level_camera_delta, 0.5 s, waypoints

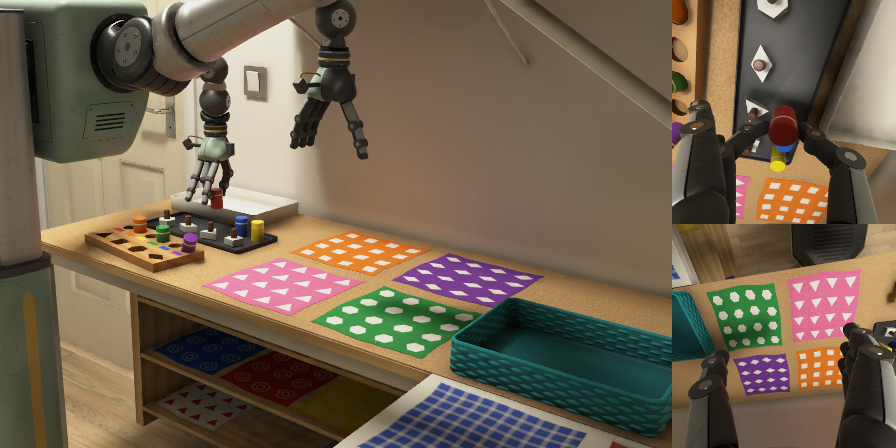R -2 263 1431, -1 100 0, -77 -1 64, 126, tips 0 -75 145, 23 74 147, 0 74 147, -23 74 147. L -294 480 1908, 0 100 0, 47 -1 88, 27, tips 0 22 145, 23 -87 142, 0 -22 146, -23 -79 145. Base. Camera 1373, 1 28 96, 100 -3 0

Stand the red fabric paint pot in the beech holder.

R499500501500500500500 L310500469499522500485t500491498i500498499m500513495r500500500 B500500500
